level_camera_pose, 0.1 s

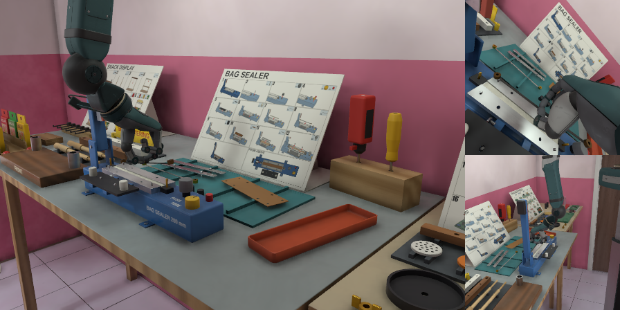R -190 249 839, 3 100 3, 72 -4 69, 0, tips 17 37 106, 19 52 108, 7 44 65. Base. Camera 1138, 0 26 96, 100 1 0
R453562460503600503572496569000t500500500i500500500m500500500 B500500500

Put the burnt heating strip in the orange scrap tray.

R453561460t500502498i500498498m500500501
